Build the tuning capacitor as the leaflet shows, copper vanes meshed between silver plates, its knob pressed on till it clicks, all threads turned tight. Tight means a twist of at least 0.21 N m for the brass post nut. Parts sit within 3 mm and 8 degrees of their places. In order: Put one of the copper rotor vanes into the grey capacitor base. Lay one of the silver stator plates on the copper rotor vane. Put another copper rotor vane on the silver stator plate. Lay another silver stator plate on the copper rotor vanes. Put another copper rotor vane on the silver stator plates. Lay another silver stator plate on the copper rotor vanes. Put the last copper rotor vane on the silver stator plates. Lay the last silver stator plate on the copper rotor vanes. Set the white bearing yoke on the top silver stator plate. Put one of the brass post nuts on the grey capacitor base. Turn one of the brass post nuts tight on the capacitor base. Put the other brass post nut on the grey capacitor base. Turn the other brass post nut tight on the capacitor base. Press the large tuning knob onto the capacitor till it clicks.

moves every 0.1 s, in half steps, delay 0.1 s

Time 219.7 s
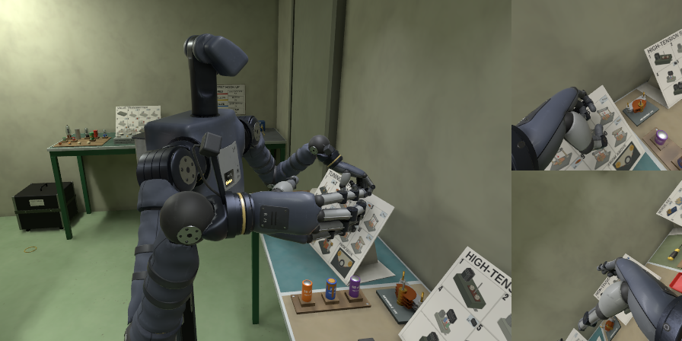C518 R528550378562504579579501438096t515488623i521606624m504606625r487607622l472604602e452622375 L585612513510593464401514507015t517474606i517432608m507457574r490460566l479461559e515617588

L470496607504500505500
L469500606506496506500
L467504605507492507500
L463508604507488507500
L459510602510482506500
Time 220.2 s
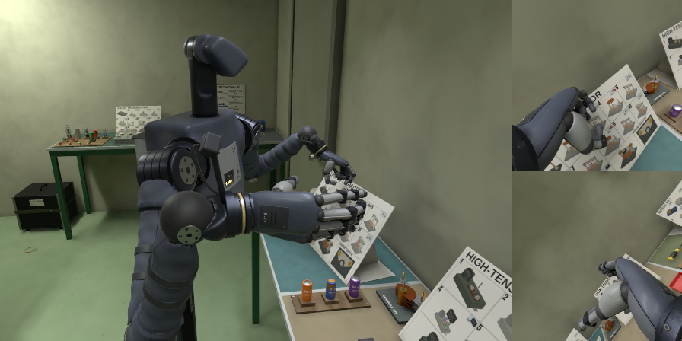C518 R528550378562504579579501438096t515488623i521606624m504606625r487607622l472604602e452622375 L575611544505594468401508508015t517474606i517432608m507457574r490460566l479461559e493615597

L456514603514478509500
L453518600515474507500
L452520598515472507500
L451520597515472507500
L451520597516470505500
